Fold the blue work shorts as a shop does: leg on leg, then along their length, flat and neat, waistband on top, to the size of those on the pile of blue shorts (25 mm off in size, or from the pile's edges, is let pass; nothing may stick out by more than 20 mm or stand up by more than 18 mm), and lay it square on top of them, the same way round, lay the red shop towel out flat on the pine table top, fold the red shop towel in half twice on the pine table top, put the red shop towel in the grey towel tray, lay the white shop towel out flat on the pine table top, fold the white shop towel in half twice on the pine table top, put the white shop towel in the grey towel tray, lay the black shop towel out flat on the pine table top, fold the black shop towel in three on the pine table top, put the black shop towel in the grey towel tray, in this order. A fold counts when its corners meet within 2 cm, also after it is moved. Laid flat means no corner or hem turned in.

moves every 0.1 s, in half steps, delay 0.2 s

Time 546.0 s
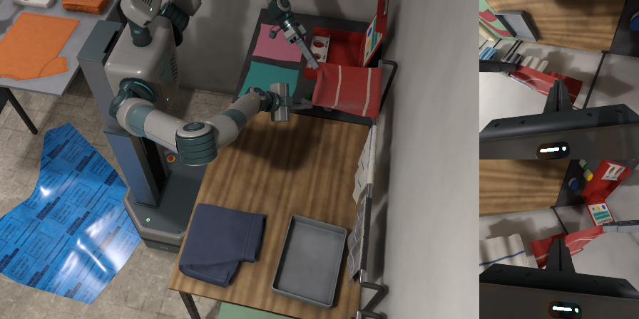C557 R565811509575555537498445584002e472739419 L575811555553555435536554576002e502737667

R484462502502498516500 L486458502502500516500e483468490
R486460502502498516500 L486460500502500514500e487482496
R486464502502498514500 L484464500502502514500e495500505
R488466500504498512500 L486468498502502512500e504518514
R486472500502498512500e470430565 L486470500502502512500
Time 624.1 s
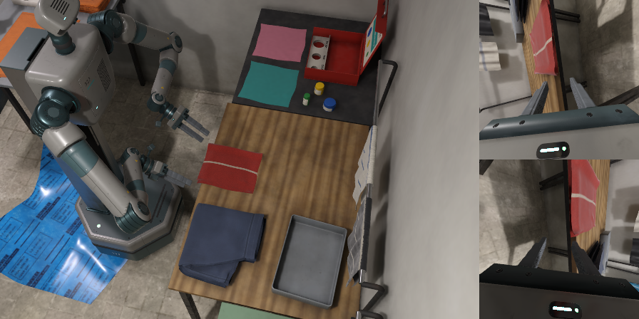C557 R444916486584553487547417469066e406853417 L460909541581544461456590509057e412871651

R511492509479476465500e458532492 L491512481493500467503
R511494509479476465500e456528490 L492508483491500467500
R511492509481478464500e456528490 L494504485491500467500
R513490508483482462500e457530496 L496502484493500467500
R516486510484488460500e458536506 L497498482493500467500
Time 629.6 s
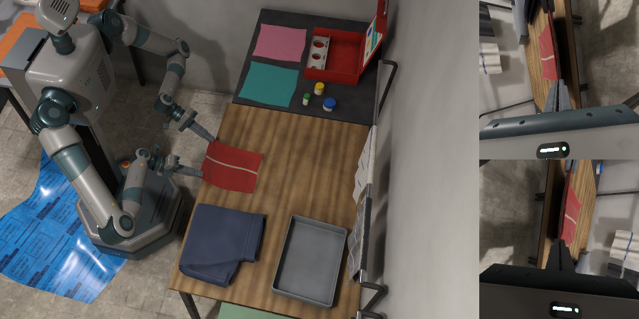C557 R461899488582556503556418488003e399843403 L470899531574556463444582512002e428868640

R506460499508500543500e544412484 L504460497508502543500
R506460499508500543500e542410486 L504458499508500543500
R504458499508500543500e539410488 L504458499510500543500
R504456499510500543500e531414490 L504456499510500543500
R504450499510500539500e527418494 L504450497510500539500
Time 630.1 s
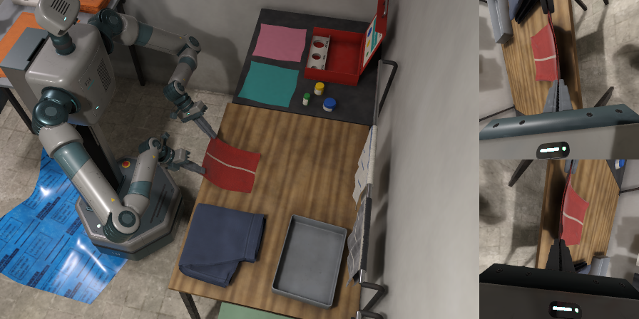C557 R463891487562578508578440483003e407826399 L472891531553578467422560516002e442858635

R504442499509500535500 L502442498507500535500
R502436500507500533500 L502436498507500533500
R502436500507500533500 L502436500507500533500
R500448500507500537500 L502448500507500535500
R500466500508500539500 L500464500508502539500e541446476
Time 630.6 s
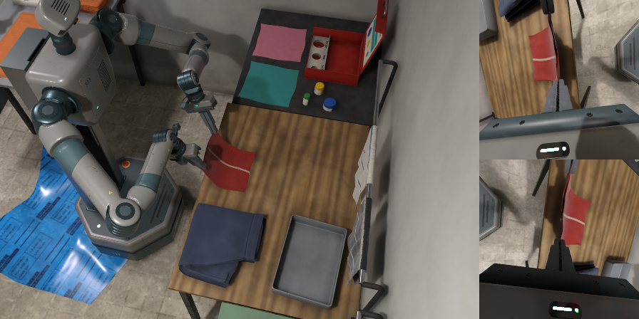C557 R464880487539591513591463480003e412810398 L473880531531591472409537519002e453848628

R498496502510500539500 L498496500508500539500e534450485
R498522502509500537500 L498524500507500537500
R496538503508500529500 L498538502506500529500
R496536501505500520500 L498536500505500520500
R496524501 L496522501
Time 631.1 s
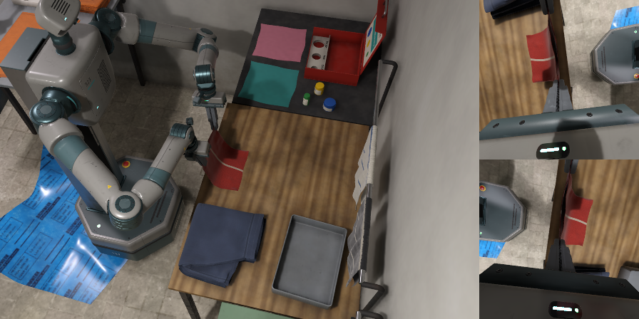C557 R464878487514597518597490479003e415806400 L474878531505597477403510521002e459840625

L496510501
hold
hold
hold
hold
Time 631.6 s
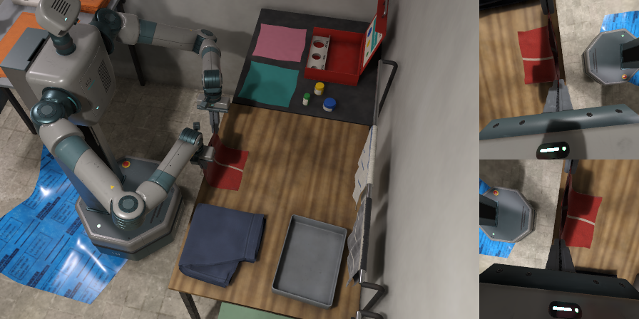C557 R464882487508598520598496479003e415808401 L474882531499598479402504521002e458841624

R506500499501500504500 L506500499501500504500
R514500496501500510500 L514500496501500510500
R525504494502500514500 L525504492502500514500
R533508491504500518500 L533510489503500518500
R537514491504500518500 L539514488504500518500
R537518489504500518500 L539518488504500518500
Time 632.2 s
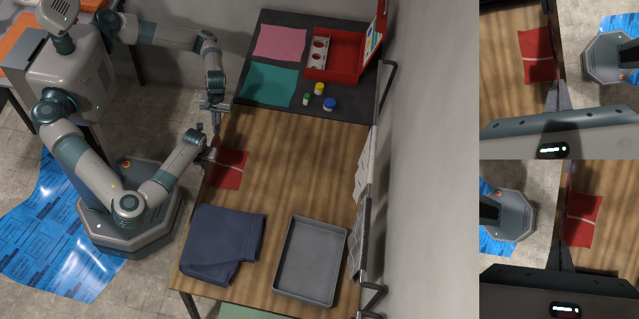C557 R467882486502598520598502479003e418808403 L476882530494598480402498521002e460840621

R535522489502500516500 L537522489504500516500
R533526489502500514500 L533528491502500514500
R533530491502500512500e525514533 L531530492502500512500
R531532492502500512500e523516533 L531532492502500512500
R531534492504500512500e525518537 L529532492504500512500
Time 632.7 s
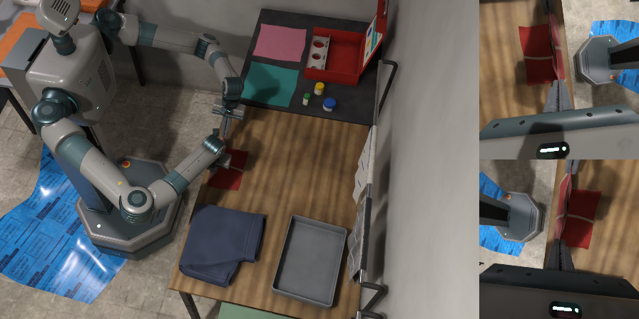C557 R475887484490597523597515479003e422811409 L484887527481597483403485521002e462840614

R529534492504500514500 L531534492504500512500
R529534490504500514500 L531532492504498514500
R529532490502502516500 L531532492504498516500
R531530492503502518500 L531530492504500518500
R531530492503500520500 L529530492505500520500
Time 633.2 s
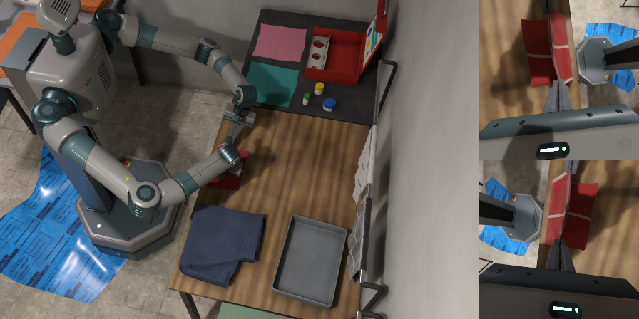C557 R481894482481595526595525480003e427815416 L491894526472595485405475520003e463840605

R531530492503500522500 L531530492505500522500
R529528492503500522500 L531528492505500522500
R531528492503500520500 L531528492505500520500
R529528492502500516500 L529528492504500516500
R525524492502500512500 L525522492504500512500
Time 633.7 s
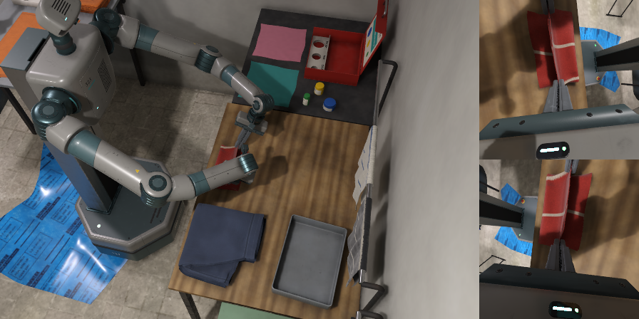C557 R488901480467590529590540480003e434820431 L498901524457590488410460520003e465836589

R518516496501500508500 L518516496
R510506497 L510508497
L502502500500500500500
R498498500
hold
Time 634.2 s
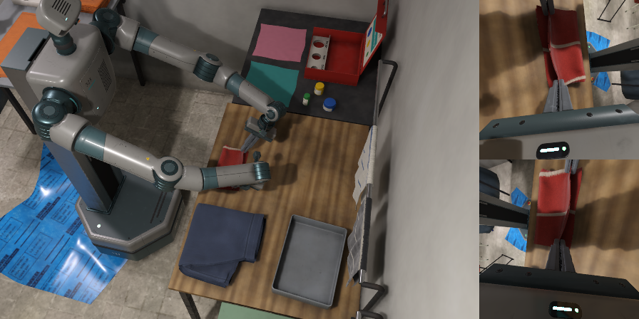C557 R493905479460586530586547481003e439823444 L503905522451587489414453519003e466832576

hold
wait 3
R492496501 L492496503
hold
L492496503
hold
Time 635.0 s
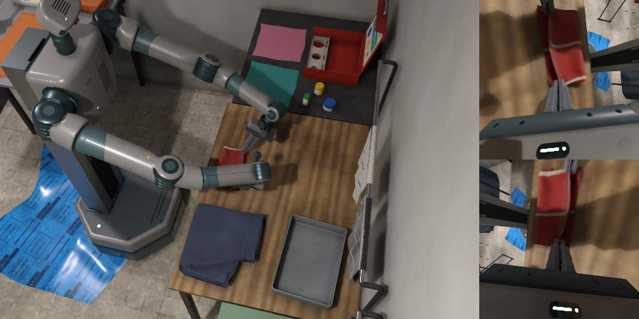C557 R493905479460587530586547481003e439823444 L503905522451586489414453519003e466832577

hold
hold
R500498500 L498498500
R504498499 L502500500
R508500499500500498500 L506500499500500498500
R508500497 L506500499
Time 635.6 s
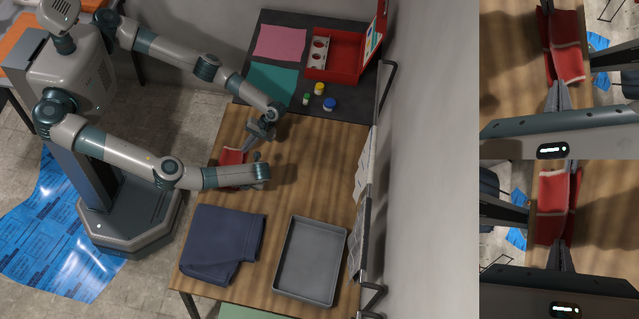C557 R493905479460587530586547481003e439823445 L503905522451586489414453519003e466832576

R506498499 L502498500499500496500
R502498500500500498500
hold
hold
hold
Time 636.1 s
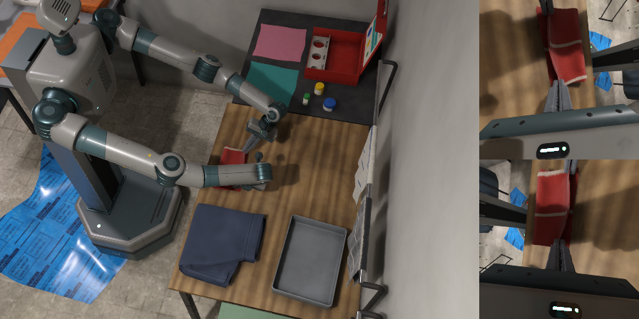C557 R495906478461587530587546481003e440823448 L505906522452587489413455519003e466831576

R494496501500500498510 L496496501500500500510
R494494501500500498515 L496496501500500498515
R494494501499500496500 L496494501
R496494501 L496494503499500496500
R496494501
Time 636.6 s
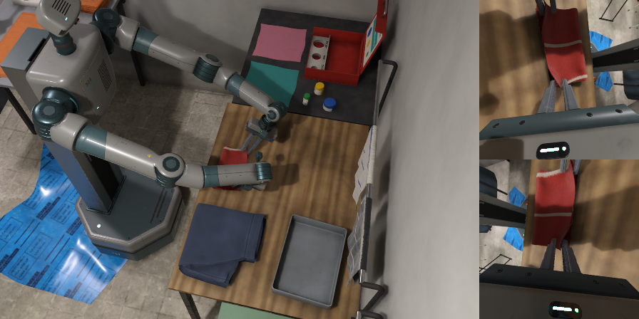C557 R495905478462587530587545481018e439822445 L505905522453587489413455519018e466832576

L496496503
hold
hold
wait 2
R502492500499500496500 L502492500500500498500
R508486499497500492500 L508484499499500494500
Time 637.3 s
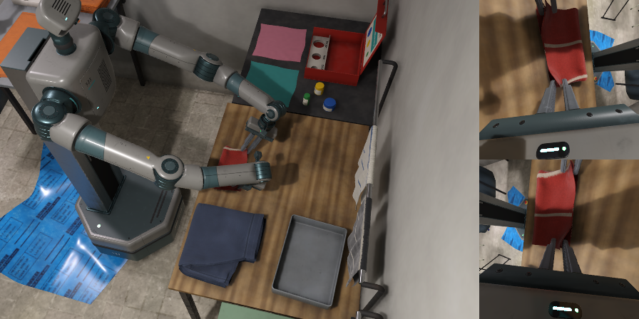C557 R496905478462588530588544481018e439822444 L505905522454588489412456519018e466832578

R514474498496500488500 L514474498499500490500
R514466498496500486500 L516466498496500486500
R514460496496500482500 L514460498495500480500
R512458496497500478500e487470447 L512458498495500477500
R508456499497500476500e484466442 L508456499495500477500
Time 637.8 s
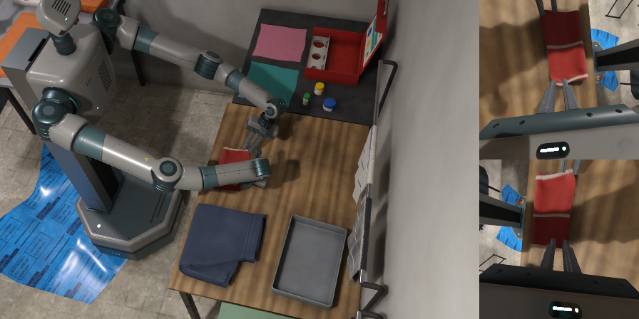C557 R498901477469591527591537480018e438819439 L508901521460591487409463520018e467831582

R504456499497500476500 L506456499495500478500
R502464500497500482500 L502462498496500482500
R502472500498500486500 L500472500496500486500
R500484500 L500484500
hold
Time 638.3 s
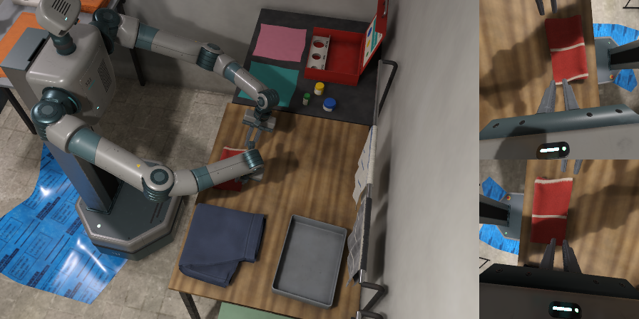C557 R500893477483595525595522479018e434812427 L509893521474595485405478521018e468832593

R498494500 L498496500
hold
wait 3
L498500502
L500500502
hold
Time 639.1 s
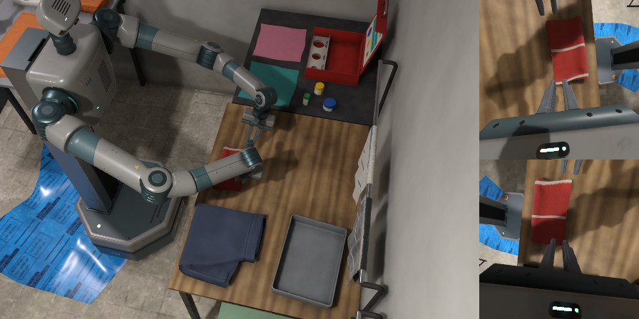C557 R500892477484596525596521479018e434812426 L510892521476596484404479521018e467832594

hold
hold
R489500506497500496500 L485500496499500496500e499500506
R480504513497500492496 L475502491499500492496
R466510519496500486500 L458508488498500486500
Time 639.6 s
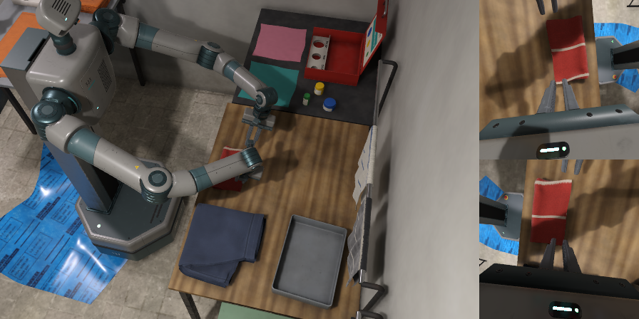C557 R500892477485596525596521479018e434812426 L510892521476596484404479521018e467832594

R455514527497500482500 L447514485496500482500
R449520527497500480500 L439520484495500480500
R447524528497500482500 L439524486496500482500
R447530526498500484500 L440530488496500484500
R451534523498500486500e478512475 L444534490496500486500
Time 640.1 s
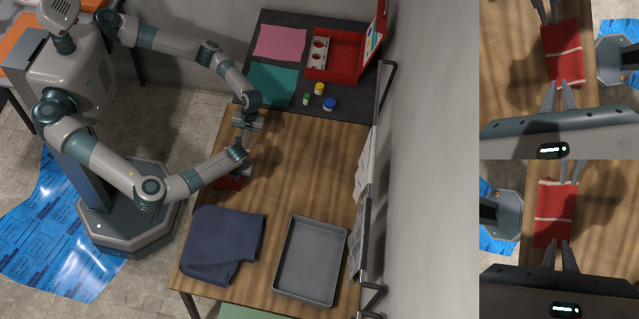C557 R492895482496598522597508479014e428813417 L500896518487598482403491521014e464838603

R458532520498500488500e483512482 L452532493496500488500
R470524514499500490500 L465524497497500490500
R481514511 L480514499
hold
hold
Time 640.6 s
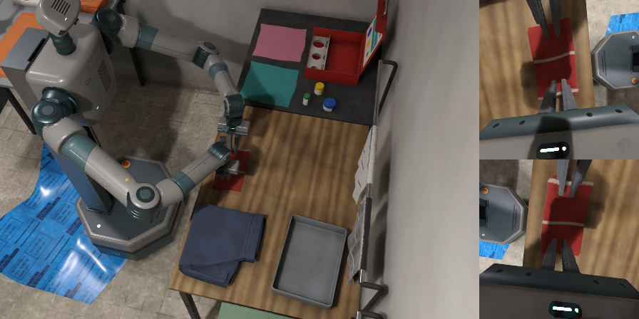C557 R485902485505598520598500479014e424815412 L491902516496598480402500521014e460845608

hold
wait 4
R500498500
hold
hold
hold
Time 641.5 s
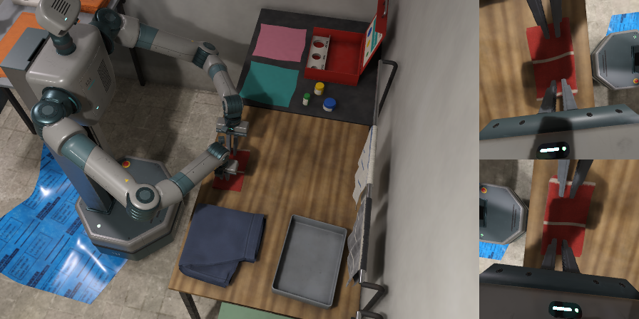C557 R484902486505598521598500479014e424815412 L491902516496598479402500521014e460845608

R498504500 L498504500
R498510500 L498510500
R498518500 L498518502
R498524500 L498524502
R498526500 L498526502
R498526500 L498528500
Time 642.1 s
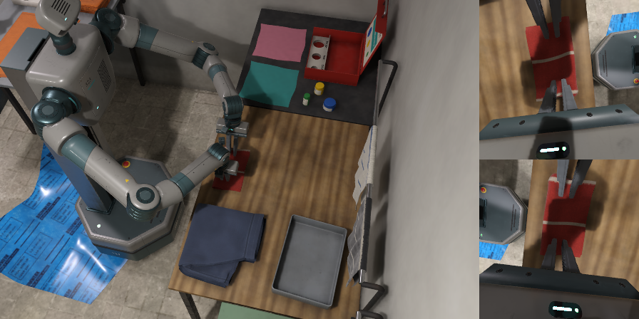C557 R484904486505598521598500479014e424817413 L491904516496598479402500521014e459846608

R500522502 L498522500
R498516502 L498516500
R498508502 L498508500
R498502500500500500497
L498500500500500500497
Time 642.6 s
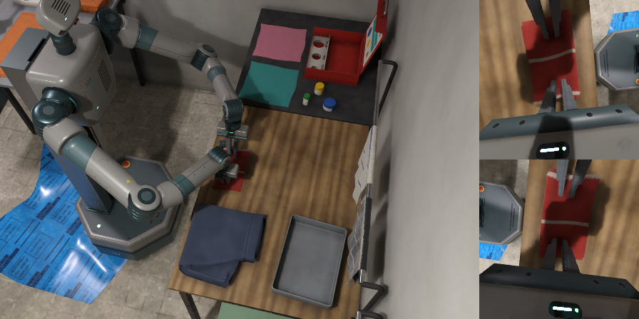C557 R485909486505598521598500479014e423820414 L491909516496598479402500521014e458848607

R498502502
hold
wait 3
R490502503 L490500503
R480502505 L480500505
R467502507 L469500508
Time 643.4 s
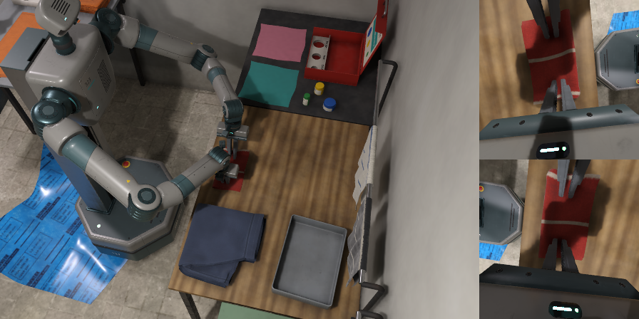C557 R485909486504598520598500479011e423820414 L491909516496598479402500521011e458848607

R457502510 L459500510
R453502509 L455500510
R451502509 L453500511
R451502509 L453502511
R451502511 L453502511
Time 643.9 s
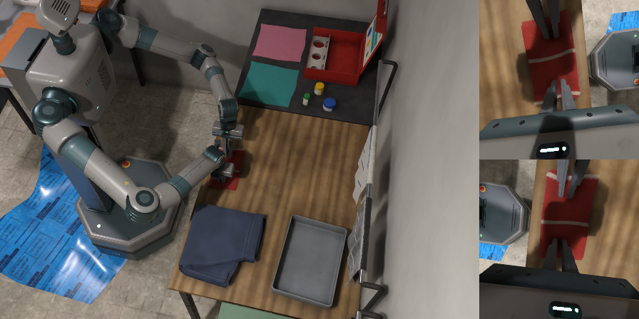C557 R478909487505598521598500479011e421820411 L484909518496598479402500521011e456850611

R451502511e490500489 L453502511
R451502511 L453500511
R459502508 L461500510
R467502507 L469502508
hold
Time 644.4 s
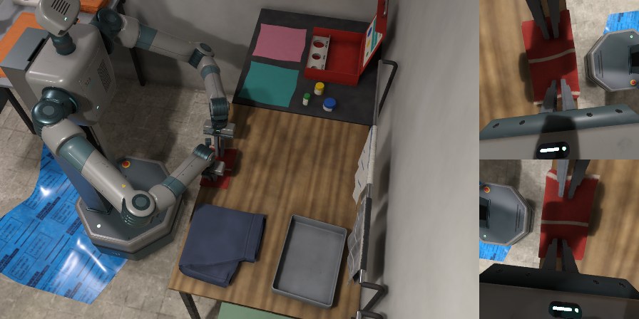C557 R469909489505598521598499479011e418820408 L475909519496598479402501521011e454852615

R488502502 L490500503
hold
hold
hold
R494488499500500498500 L498486500500500498500
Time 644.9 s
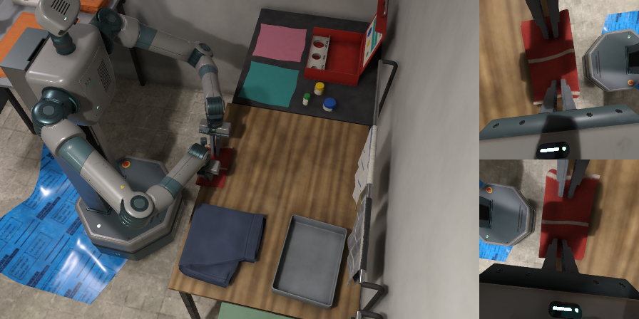C557 R466909490505598521598500479011e418820407 L472909520496598479402500521011e453853616

R494472499497500496500 L498470502499500496500
R493450495497500490500 L499448508499500490500
R491436491496500482507 L496436515497500482507
R474442488494500473500 L483444523494500473500
R456460490493500467504 L465460525493500465505
R440476492493500463500 L450476531493500463500
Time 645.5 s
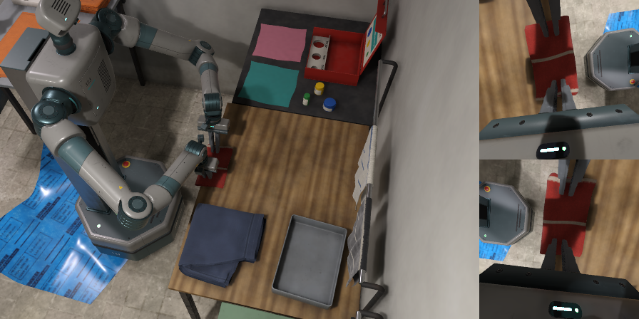C557 R465902489511598519597493479018e415816403 L472902522502598478402507521018e454850619

R433484495491500463507 L440484533493500463506
R433492497490500461500 L440492533490500461500
R437500499490500459507 L443500528490500459507
R445514500492500457500 L451514527490500457500
R452526501492500457507e458578502 L457526522492500457507
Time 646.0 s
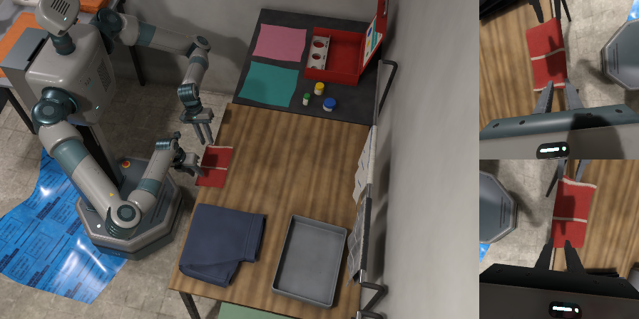C557 R453897487537592513592466480036e407822398 L462897528528592473408534520035e447855630

R458538502492500455500 L462540519492500457500
R462544503490500455507 L466546517490500457507
R470544502490500455500 L472546514490500455500
R476538501490500455504 L477540511490500455504e428542532
R484528500492500455500 L483530508490500455500
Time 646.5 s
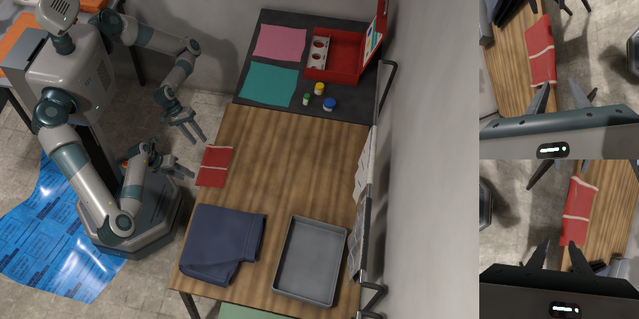C557 R444904487563577507577438483050e397840399 L454904532554577467423561516049e433866637

R490520501492500455504 L490520503490500455504
R494514501492500455500e461560522 L494514503492500455500
R496512503489500453504e467556525 L496510501492500455504
R496508503489500453500e471552526 L496508501492500455500
R496506503490500455503e474548528 L496508501490502455503
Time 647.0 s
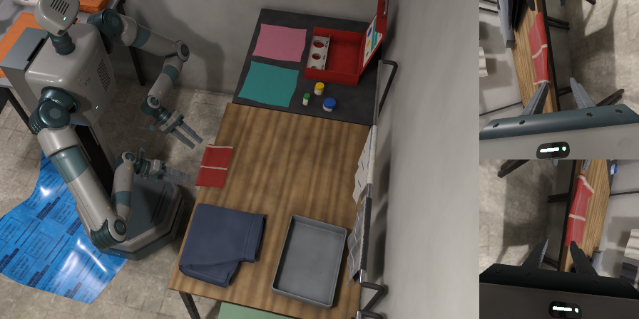C557 R442910487584554503554417488062e387855404 L451910533576554463446583511061e420873641

R496504501490500455500 L496506501490502455500
R500502502490500455500 L500502500490502455500
R514498500490500455500 L513496494490500455500
R530492498490498457500e506524527 L529492490492500457500e499514476
R540488496493498465500e515512522 L539488488493500465500
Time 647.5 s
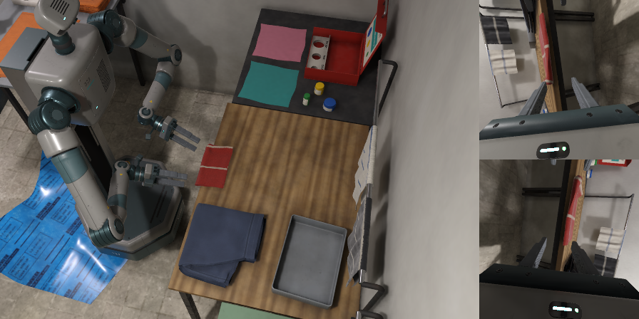C557 R441911487597524500524403495065e382864410 L451911533588525459475597505064e412878640

R540486496494500475500e518504516 L537486489494500475500
R526490496498500486500e513500508 L525488492496500484500
hold
R502496500 L502496500
hold
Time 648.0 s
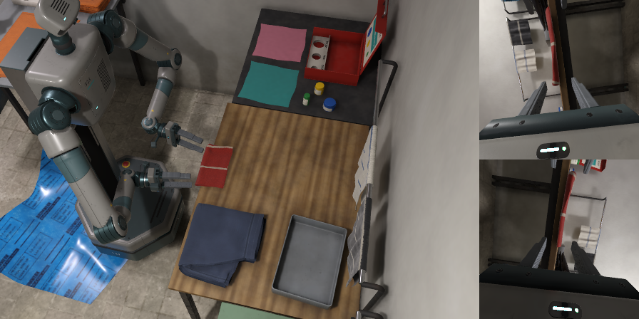C557 R448910486600504500504400499065e384866413 L458910531591504459496600501064e414879637

hold
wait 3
L500498500
hold
hold
R512498496500500500495 L514498496500500500496
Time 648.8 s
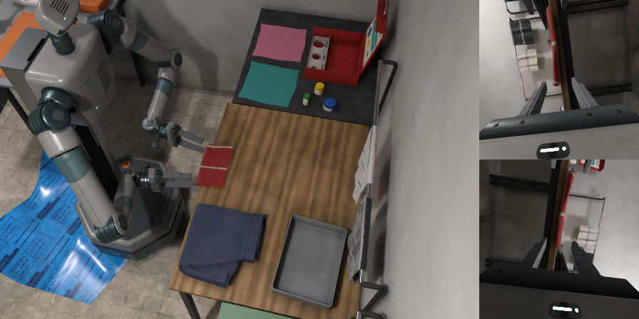C557 R449909486600503500503400499065e385866413 L458909531591503459497600501064e414879636

R527498490500500500490 L529496490500500500491
R540496486 L540496486
R542496486 L542496486
R531496490 L529498490
R516496496
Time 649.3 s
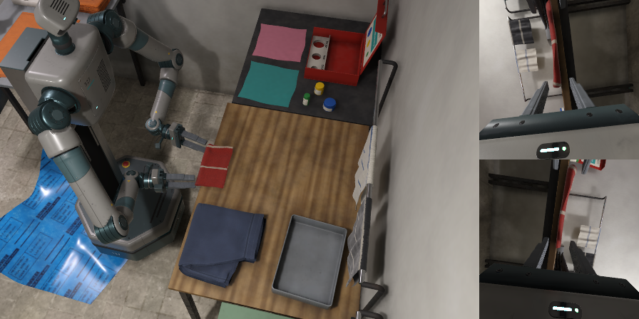C557 R454909484600504500504400499055e386864412 L464909529591503459497600501055e416878635

hold
hold
hold
hold
R498498500500500500489 L500498500500500500489
hold
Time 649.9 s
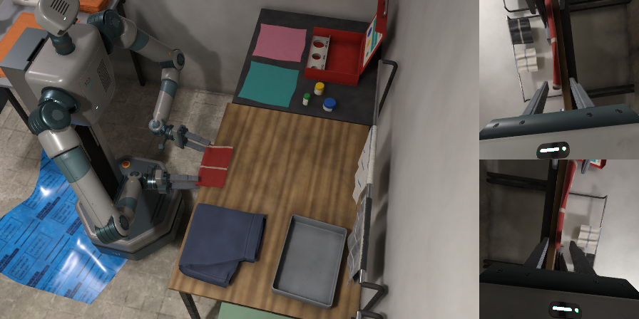C557 R456909484600504500504400499055e387863412 L466909528591503459497600501055e417878635

hold
hold
R500500500500500500489 L498498500500500500489
hold
hold
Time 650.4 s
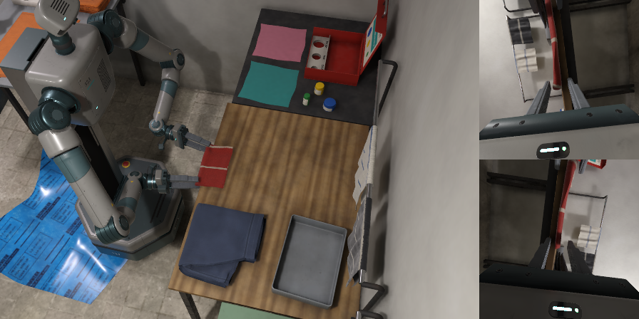C557 R456909484600504500504400499033e387863411 L466909528591503459497600501033e417878635

L498500502
R498498502500500498489 L498500502500500500489
hold
hold
hold
hold
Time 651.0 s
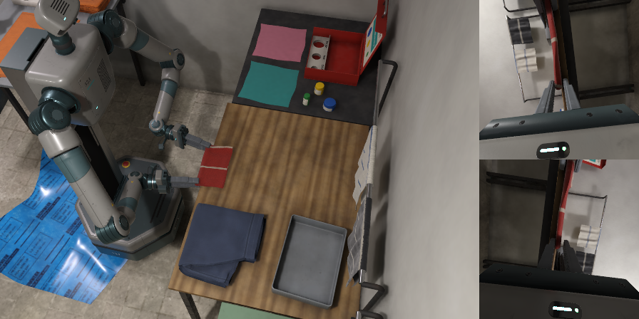C557 R456909484600503500503400499022e387863412 L466909529591503459496600501022e417878635

L500498500
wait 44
R498498500500500500489 L498498500500500500490
L498498500500500500490
L498498500500500500492
R500500500
hold
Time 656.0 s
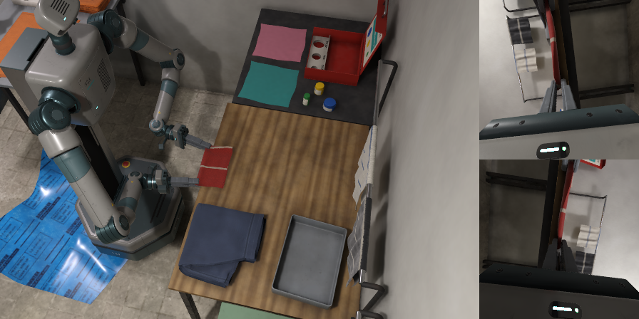C557 R456909484600503500503400499011e387863412 L466909528591504459496600501012e417878635

L498500500500500500503
R498498500
R498498500500500500495 L498500500500500500494
R498498500500500500495 L500498500500500500494
L500498500500500500494
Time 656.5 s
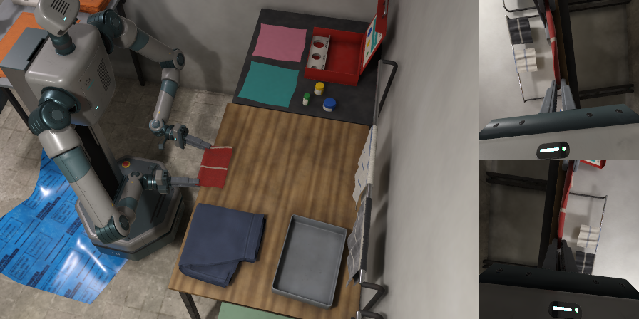C557 R457909484600503500503400499010e387863412 L466909528591504459496600501011e417878635

hold
hold
R498498500500500500490
L498498500500500500490
hold
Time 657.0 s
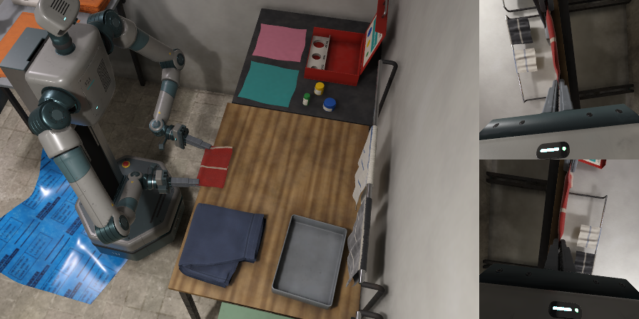C557 R456909484600503500503400499005e387863412 L466909528591504459496600501004e417878635

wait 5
R502492500501500508500e509486495 L500492500501500506500
R504486499502500516500e514474484 L504486499504500516500
R512474498506500527500 L512476498506500527500
R518468496507500535500 L518468497507500535500e540468514
R523460495508500539500 L524460497508500541500e552462511
